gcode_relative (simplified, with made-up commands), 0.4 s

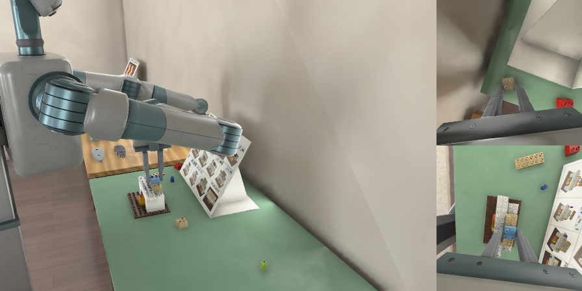R 407 66 101, 0 0 -100, 97 -25 0, 37. L 789 271 18, 5 -23 -97, -97 -24 0, 31. Base. Camera -115 -1091 675, 54 77 -34, 82 -58 0

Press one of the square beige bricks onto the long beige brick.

T1 G91 G1 X0.5 Y-0.4 Z6.3 A0.0 B0.0 C0.0 S37.3
T2 G91 G1 X-0.2 Y0.8 Z4.5 A0.0 B0.0 C0.0 S0.0
